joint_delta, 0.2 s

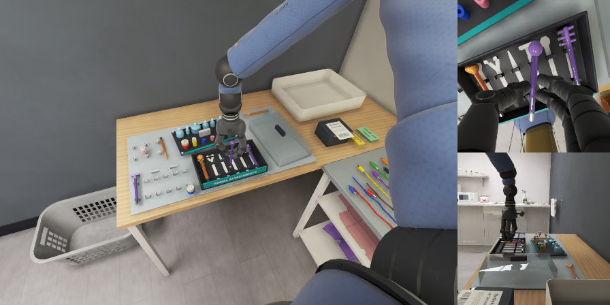R joints 118 33 -147 112 -47 9 -83, 703 -282 93, -1 -2 -100, -46 -89 2, 7, tips 0 -16 176, 15 13 178, -15 14 178. Torso joints 697. Camera 131 -35 753, 63 -26 -73, -38 -93 0

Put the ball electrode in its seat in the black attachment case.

R481562524495469479277493t500506498i500494498m500495498
